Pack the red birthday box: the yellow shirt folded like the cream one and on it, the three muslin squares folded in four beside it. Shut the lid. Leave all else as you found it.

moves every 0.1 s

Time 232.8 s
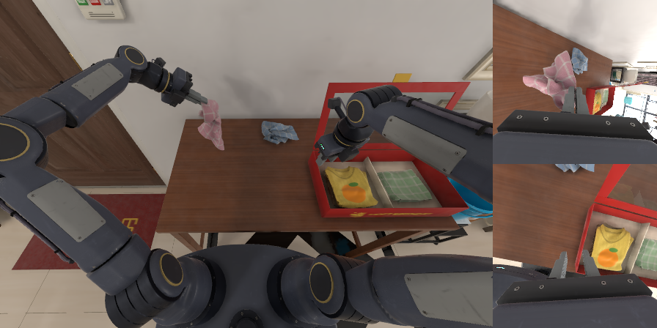C554 R562612335500598519594494532030e582534251 L467600389568568526570429501002e406557298 E500554

R506502495498497499500 L527475483
R505501495498497500500 L527476483499501500500
R504501495498497500500 L525477483
R504501495499497499500 L525478483499502500500
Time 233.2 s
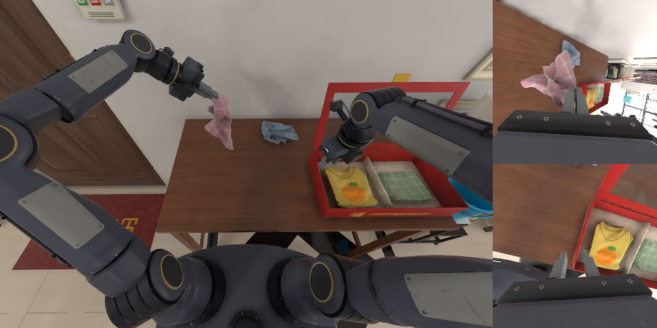C554 R564614333500599515593494537030e582534251 L480589382568568525570429501002e410551294 E500554

R503501496499497499500 L525479483
R503501496499497500500 L524481483499501500500
R503501496498497500500 L524482483499501500500
R503500496499497500500 L523483483499501500500
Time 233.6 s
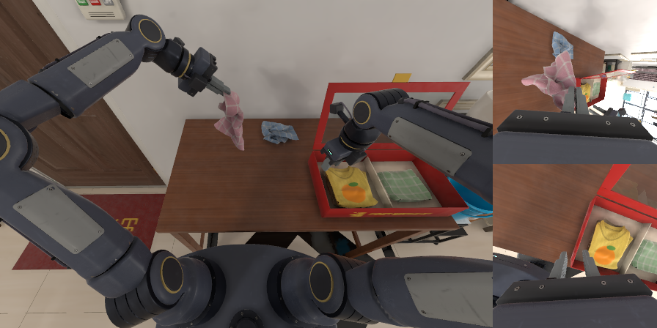C554 R565614332500599513591495542030e581534250 L490581375569569523571429501002e415547292 E500554

R503500497499497499500 L522484484499501500500
R503501496499497499500 L521485484
R502501497499498500500 L520487485499501500500
R502501497499498500500 L519487485
